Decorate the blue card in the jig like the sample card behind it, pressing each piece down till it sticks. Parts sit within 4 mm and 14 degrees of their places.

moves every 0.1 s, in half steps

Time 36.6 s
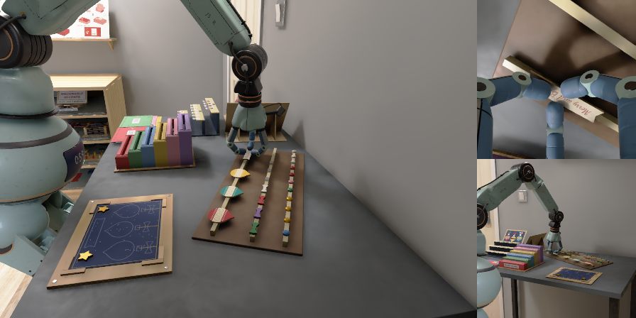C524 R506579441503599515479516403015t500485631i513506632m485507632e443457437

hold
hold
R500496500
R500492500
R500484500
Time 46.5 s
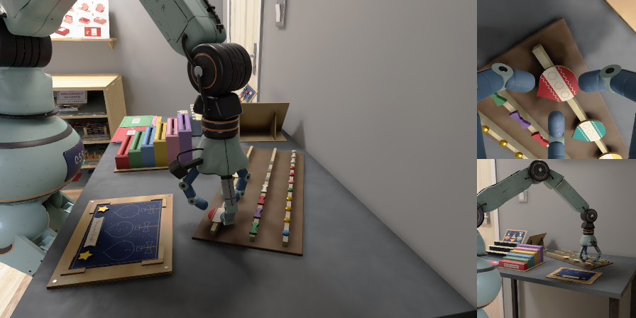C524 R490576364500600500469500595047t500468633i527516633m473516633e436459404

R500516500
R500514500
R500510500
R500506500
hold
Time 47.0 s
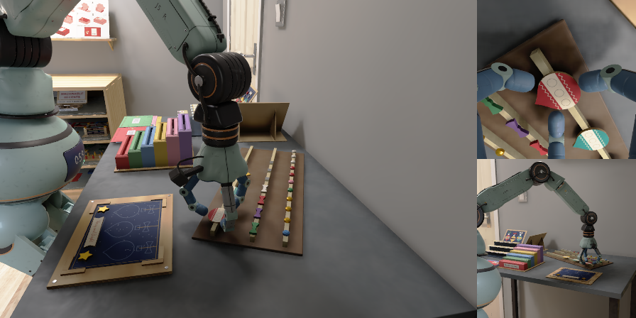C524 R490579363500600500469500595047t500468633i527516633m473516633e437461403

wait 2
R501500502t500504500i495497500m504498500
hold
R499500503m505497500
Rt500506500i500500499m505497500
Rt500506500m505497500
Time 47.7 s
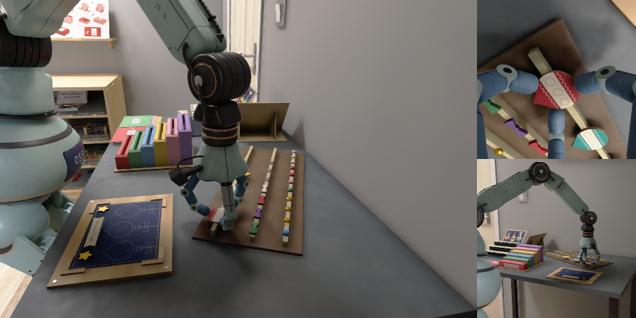C524 R490578364500600499469500595038t500473633i524514633m477513633e437460403

Rt500500499i499500499m501500499
R500502500t500502498i495497498m504498497
Rt500503497i494496498m505497496
hold
R500496500
R500490500t500504498i494496498
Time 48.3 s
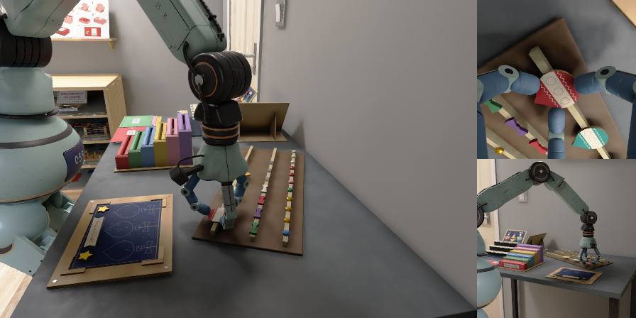C524 R490578364500600500469500595036t500474632i524513632m478512632e437460403

R500480500t500505498i493496497m506497497
R498474501500502500500
R491472501500518500500
R482470502500538500500
R473468503500556500500
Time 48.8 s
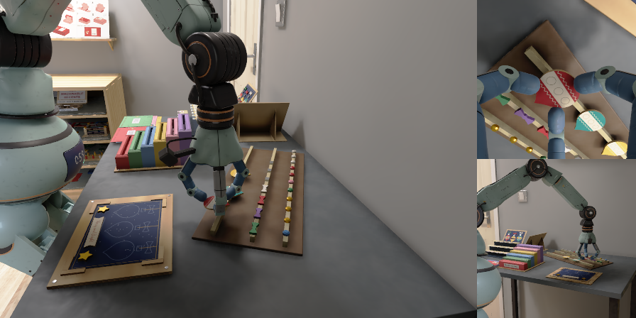C524 R487571364500600499488501599036t500474633i524513633m478512632e434455405

R465468505500570500500i492496496m506496497
R461478506500574500500t500506497i491495495m507496496
R459490507501574502500i490495495m508495496
R457500506501576502500i490494494m509495495
R457504506500576500500t500507497
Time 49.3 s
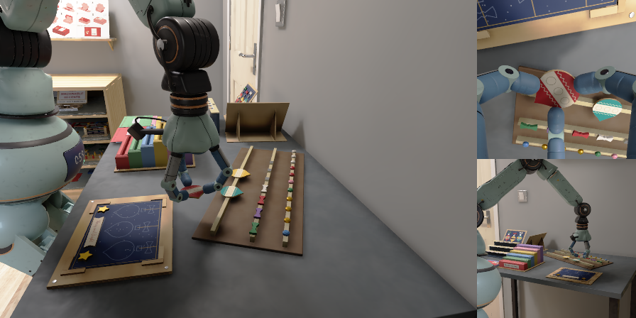C524 R477567366500600500549500587036t500474633i523513633m478512632e428447407

R455504507500574500500
R455504507500574500500
R454502505500576500500
R454500505500576500500
R455500507501576502500
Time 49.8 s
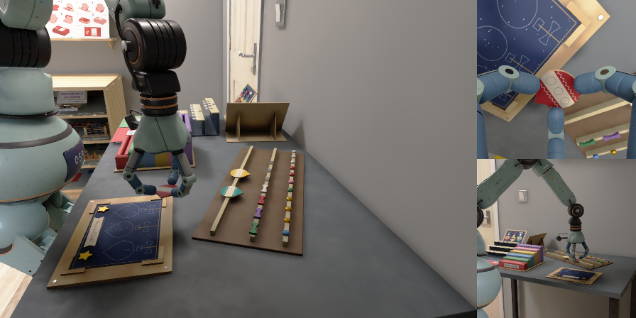C524 R464568368500600499596500528036t500474633i523513633m478512632e422441408

R455502507501576502500
R455506507500576500500
R455510507500576500500
R453512508501574502500
R455514507500572500500
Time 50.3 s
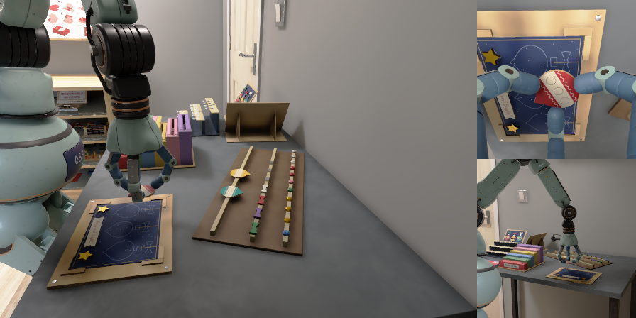C524 R451570370500600500591500459036t500474633i523513633m478512632e418438408

R461514506500568500500
R465512505500558500500
R473510503500544500500
R482506502500528500500i489494493m508495496
R491504501501514502500t500506497i490495494m507496497
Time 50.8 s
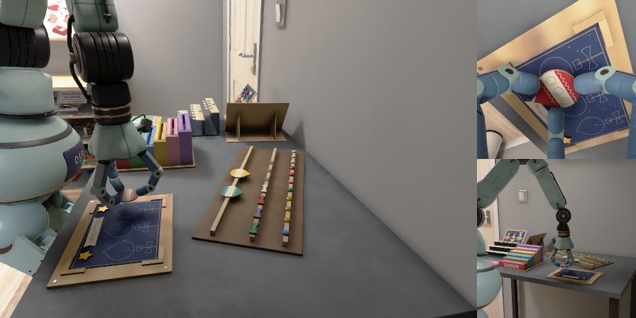C524 R444573371500600500566500425036t500474633i523513632m478512633e416437407

Rt500505497i492496495m505497498
R500500500m506497498
hold
R500502500m507497497
R500516500
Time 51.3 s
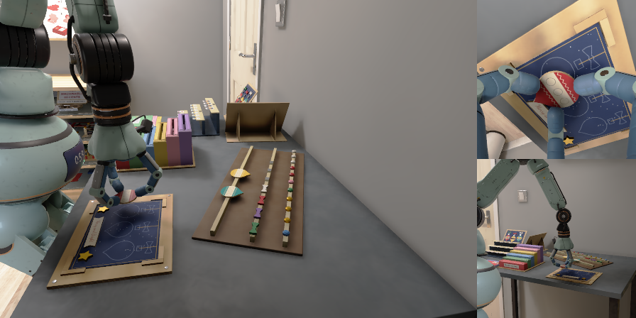C524 R444573371500600500566500425036t500474633i523514632m477512634e416437407

R502530499
R501534497
R499528498
R500520500
R500514500
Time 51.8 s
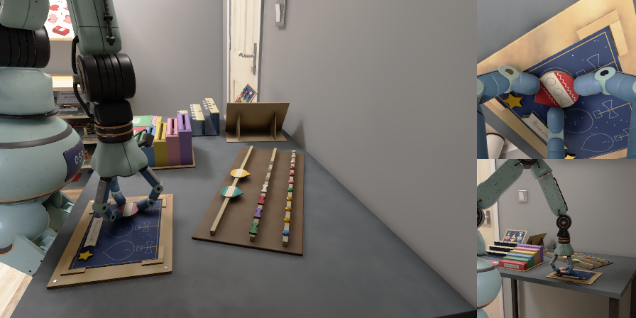C524 R444580371500600500566500425036t500474633i523514632m478512634e420441404

R500512500
R500512500
Ri492495496m508496497
Rt500506498i491494496m508496497
Rt500507497i490493495m509496496
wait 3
Rt500506498i491494496m508496497
R501504502t500503499i496497498m504498499
Rt500499500i501500500m499500500
Rt500497500i502501500m498501500
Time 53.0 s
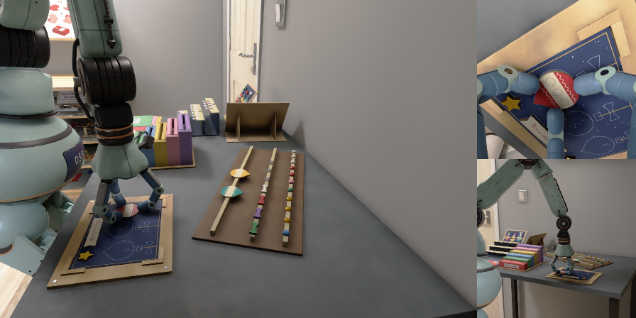C524 R444581370500600500566500425037t500473632i523513631m477512632e421442403

R498502501t500496500i504502500m497502500
R498498501
R500494500i501501500
R500490500m497502500
R500480500i500500501
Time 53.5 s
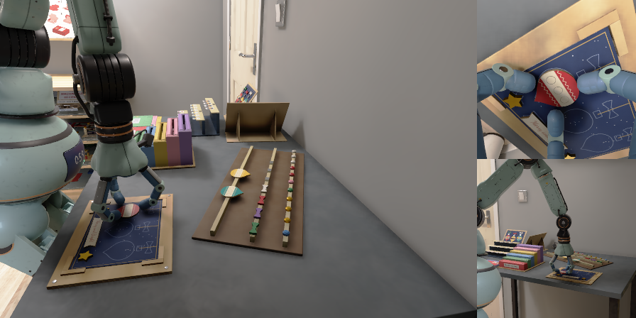C524 R444580371500600500566500425044t500469632i526515631m474514632e420441404

R503472501500502500500
R514460508500512500500m500501501
R528452518500526500500
R542450530500538500500
R551458536500546500500
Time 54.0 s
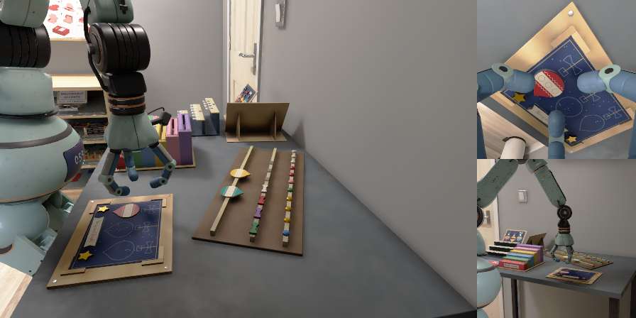C524 R451568375500600500548500412046t500469632i526515632m473515633e417436411

R561476542500550500500
R572494547500554500500
R578506550500558500500
R583510554500560500500
R585508557502562499500
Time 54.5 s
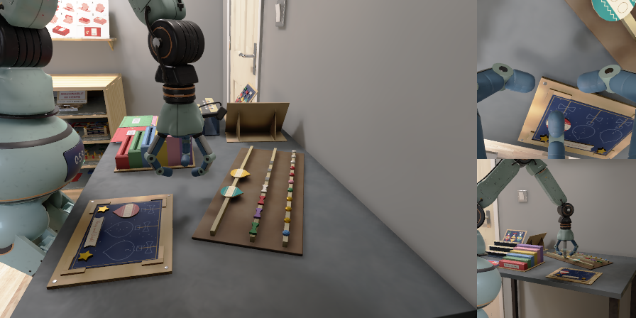C524 R472568388499600499497499400046t500469632i526515632m473515633e424439418

R584504559501562497500
R584502559499562498500
R585500557500562500500
R576500549502556499500
R565500544501548497500
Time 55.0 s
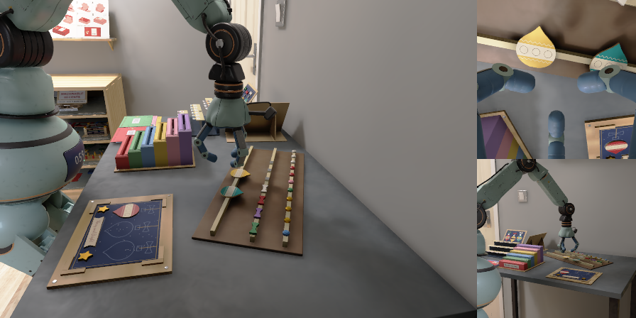C524 R494568403499600500445499416046t500469632i526515632m473515633e434446424

R546500532501536497500
R533500522500524500500
R516502511500512500500
hold
hold
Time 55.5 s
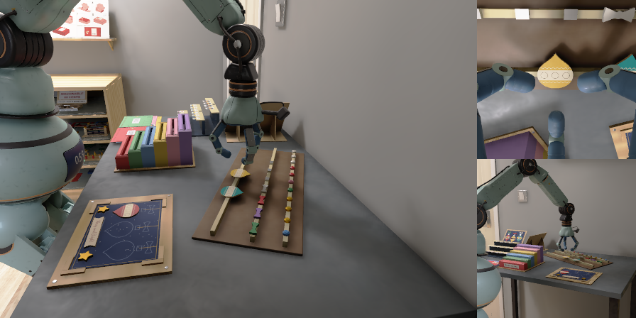C524 R500568407500600500433499426046t500469632i526515632m473515633e437450427

hold
R500520500
R499538503
R499542503
R499534503
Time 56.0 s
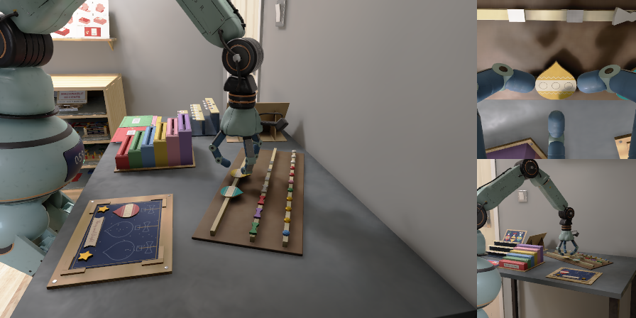C524 R500575407500600500433499425046t500469632i526515632m473515633e439453426

R501522502
R498514501
R500510500
R500510500
hold
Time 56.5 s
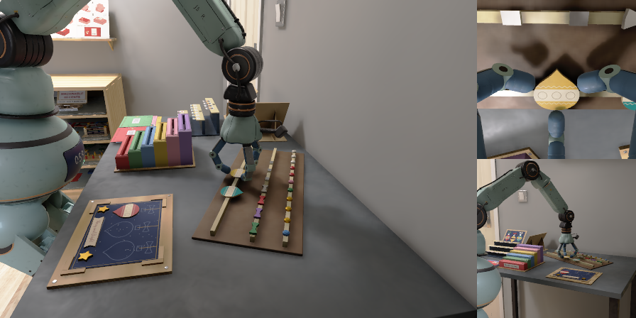C524 R500579407500600500433500425046t500469632i526515632m473515633e441455426

hold
hold
Rt500503500i496498500m505497499
hold
Ri496498500m505497500
Rt500505500i496498500m500501500
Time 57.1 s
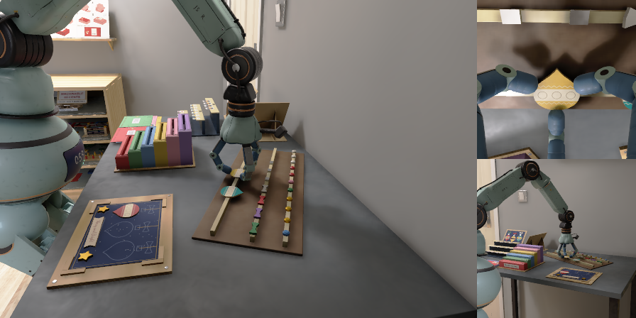C524 R499579408500600500433500425039t500472632i523513632m476514633e441455426

Rt500505500i496497500m499500500
Ri501500500
Rt500500499i498499499m503498499
Rt500502498i495497497m507496497
hold
Rm506497498
hold
Rt500503498i494498497m506497497
Rt500504498i493497497m507497497
R500498500m508496497
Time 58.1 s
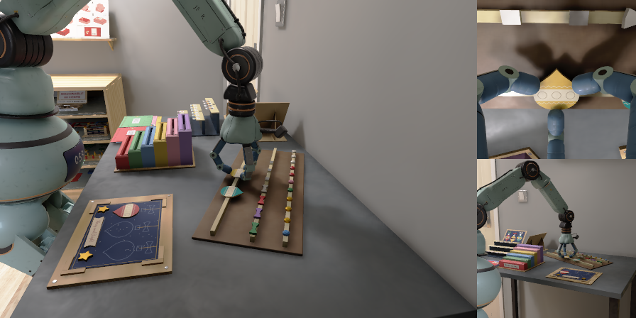C524 R499578407500600500433499425036t500474632i522512632m476513632e441455426

R500494500m507497497
R500486500
R500476500
R497470495500490500500
R489468490500472500500
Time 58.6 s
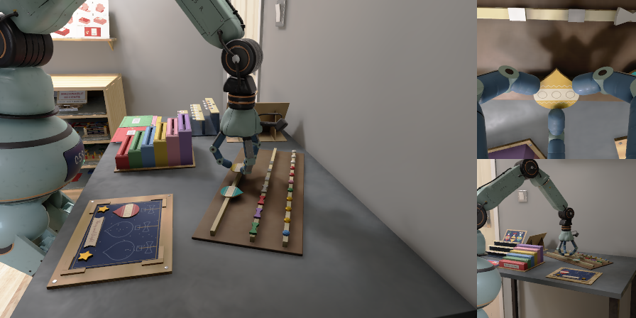C524 R499574407500600500436500423036t500474632i522513633m477513633e439452426

R481468481500452500500
R473466472500438500500
R468468468501430502500t500505497i492496495m508496496
R465474467501426502500t500506497i491495495m509495495
R463482464500424500500i490495495
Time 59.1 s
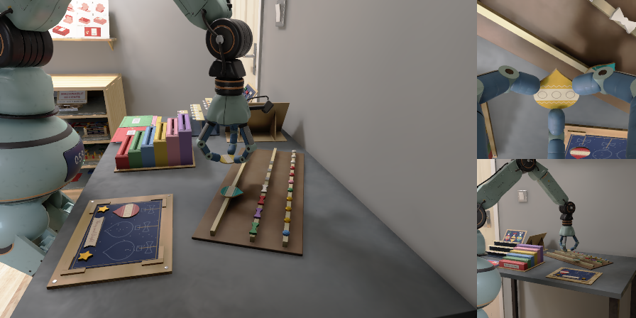C524 R492565400500600500488500401036t500474632i522513633m477513633e432445424

R462490462500426500500
R460496462500424500500
R460500462500424500500
R461502461500426500500
R458502460499426503500
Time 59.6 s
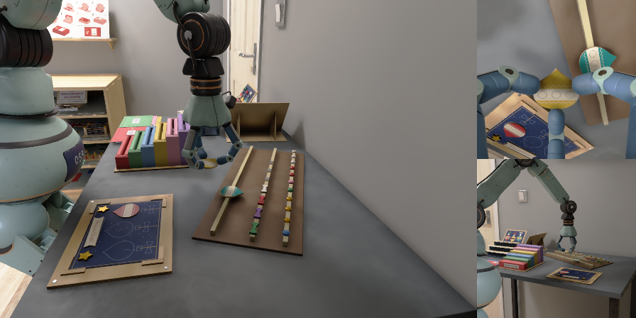C524 R481564390501600500554500416036t500474632i522513633m477513633e427441419

R458504460499424503500
R458504460500424500500
R460504459500426500500
R458504460500426500500
R460506462500426500500
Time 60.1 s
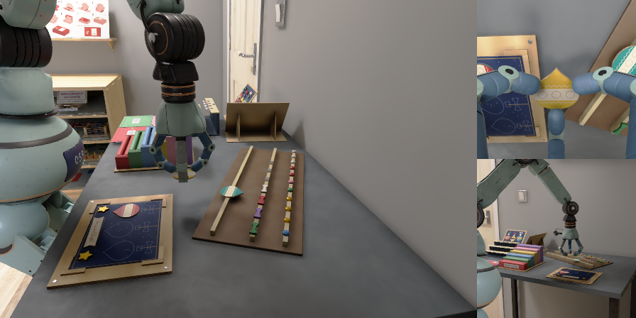C524 R470565379500600500596500471036t500474632i522513633m477513633e423439414

R460506462498426501500
R458506460498424501500
R460508462500426500500
R460510462500426500500
R461512461498424501500
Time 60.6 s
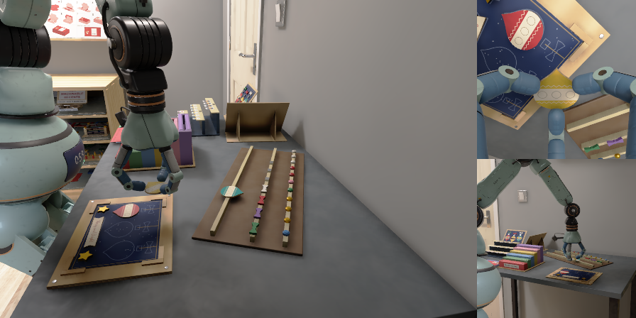C524 R459567369500600500592500539036t500474632i522513633m477513633e420439408

R460514462498424501500
R461516463500424500500
R463514464500430500500
R468514468498438501500
R475512475498450501500
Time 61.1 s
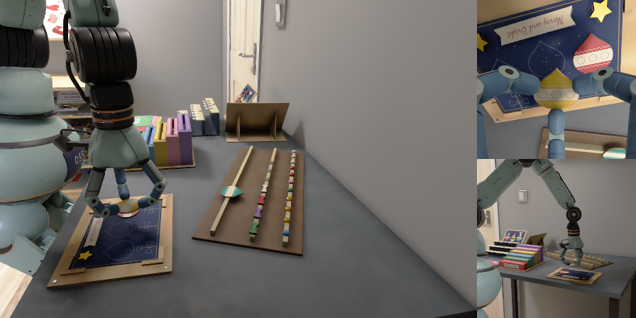C524 R449571360500600500554500584036t500474632i522513633m477513633e417440402

R482508483500464500500
R489504490500478500500
R495502496t500504498i493497496m506496497
hold
hold
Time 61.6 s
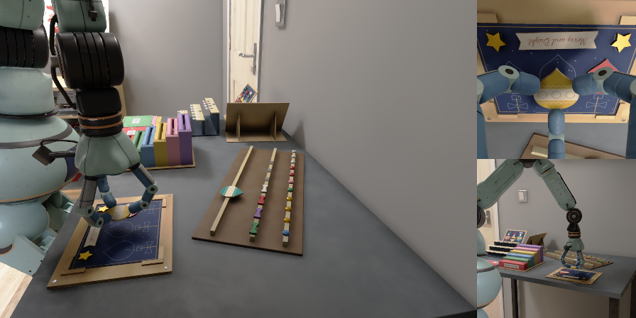C524 R446572357500600500532500595036t500474632i522513633m477513633e417441400

R500516500
R498532501
R499536503
R501530502
R500520500
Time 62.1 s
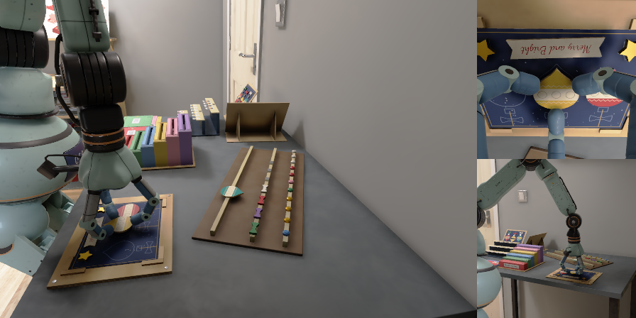C524 R446579357500600500532500595036t500474632i522513633m477513633e419445397

R500512500
R500512500
R500512500
Rt500505497i492496496m508496497
Rt500506497
Rt500507497i491495496m509495497
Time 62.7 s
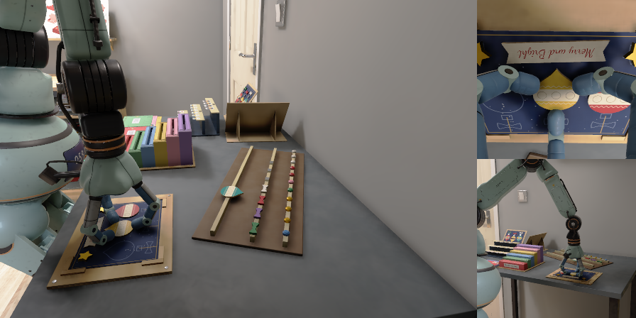C524 R446581357500600499532500595037t500474632i522513632m476513632e420446396

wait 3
Rt500505498i492496497m507496498
R500504500t500502499i497498499m503498499
Rt500499500i501500500m499500500
Rt500497500i503502500m497502500
R500502500t500496500
R500498500i503502500
R500494500m498501500
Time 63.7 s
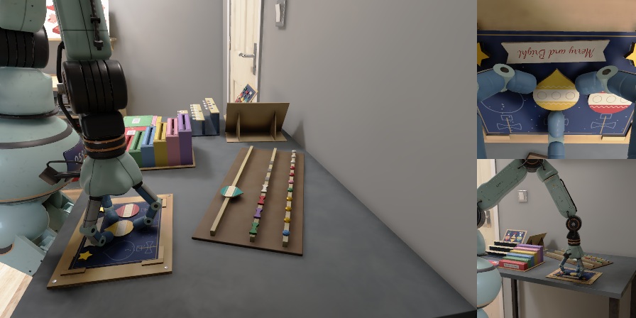C524 R446581357500600500532500595043t500470632i525514632m474515632e420446396

R500490500i502501500m500500501
R499480498i501501501m500500501
R501472502i501501501
R513460509500492500500m500501500
R528452518500486500500
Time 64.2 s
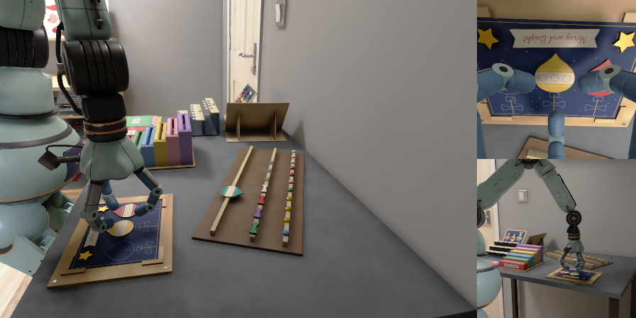C524 R448573358500600499529501596045t500469632i526515633m474515632e418442399

R544454525500482500500
R554462530501478502500t500500501
R567478539501472502500
R578498546500470500500
R586506550500470500500
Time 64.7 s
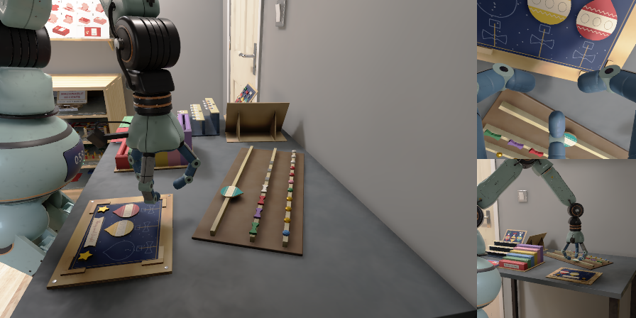C524 R465567368499600499505501600045t500469633i526515633m474516632e421441407

R589504553502468499500
R591502554502468499500
R591502554502468499500
R583500550501470497500
R568500540499476498500
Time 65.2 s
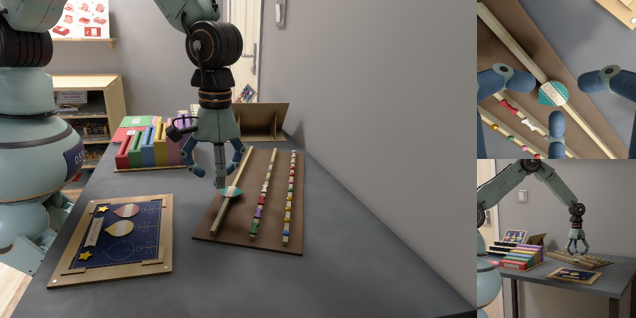C524 R489568381500600500476500597045t500469633i526515633m474516632e432448414

R551500529500482500500
R536500520502488499500
R518500510502494499500
R505500504
hold
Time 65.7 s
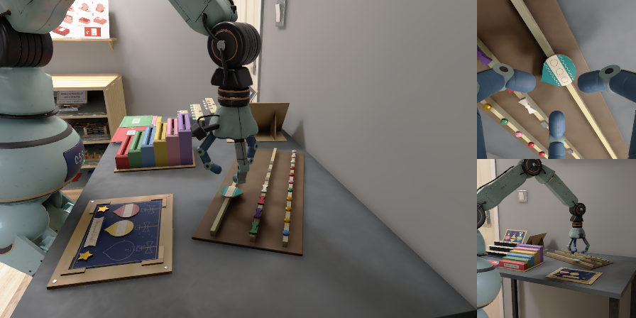C524 R495568385500600500469500595045t500469633i526515633m474516632e435451416

hold
R499522498
R497540499
R498542501
R498534501
